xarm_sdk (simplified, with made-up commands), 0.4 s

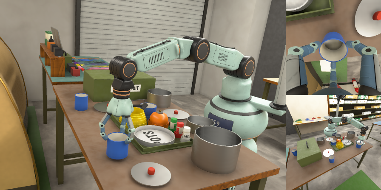R 681 -43 84, 0 1 -100, 81 59 0, 74, tips 0 -45 146, 39 22 146, -40 23 146. Base. Camera 1192 612 490, -65 -70 -28, -75 66 9
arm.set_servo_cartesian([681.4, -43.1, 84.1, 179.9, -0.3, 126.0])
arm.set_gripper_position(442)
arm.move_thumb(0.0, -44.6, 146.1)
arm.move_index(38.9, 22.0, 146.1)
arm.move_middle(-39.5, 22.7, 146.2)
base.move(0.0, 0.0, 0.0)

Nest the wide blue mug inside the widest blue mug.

arm.set_servo_cartesian([646.7, -66.0, 141.0, 179.8, -0.3, 126.0])
arm.set_gripper_position(353)
arm.move_thumb(0.0, -33.4, 144.0)
arm.move_index(23.3, 13.6, 142.7)
arm.move_middle(-23.1, 13.3, 142.7)
base.move(0.1, 0.0, 0.0)
